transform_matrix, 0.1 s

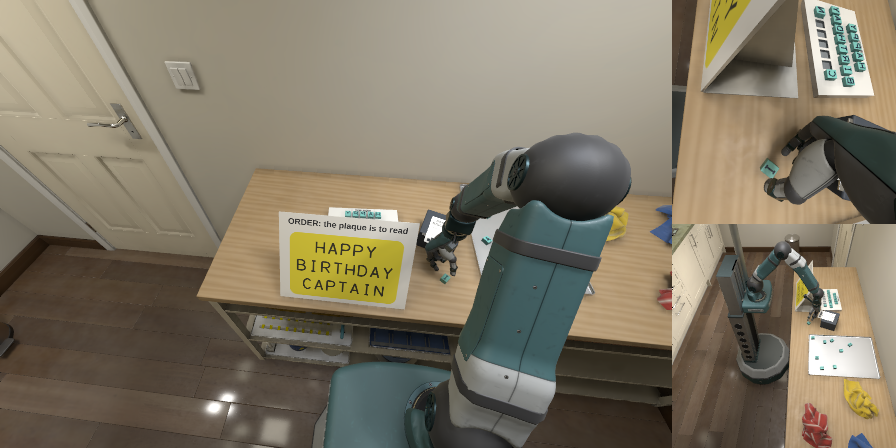R 455 -94 45, -42 -44 -80, 54 58 -60, 24, tips 15 23 124, 14 80 126, 6 43 74. Base. Camera 16 182 747, 63 7 -77, 12 -99 0
matrix: -0.730 0.542 -0.416 0.455 0.683 0.584 -0.439 -0.094 0.005 -0.605 -0.796 0.045; gripper: 0.024; thumb: 0.015 0.023 0.124; index: 0.014 0.080 0.126; middle: 0.006 0.043 0.074
base: 0.000 0.000 0.000

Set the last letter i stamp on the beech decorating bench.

matrix: -0.621 0.648 -0.441 0.454 0.784 0.493 -0.378 -0.095 -0.027 -0.580 -0.814 0.052; gripper: 0.021; thumb: 0.015 0.022 0.124; index: 0.015 0.072 0.126; middle: 0.006 0.043 0.073
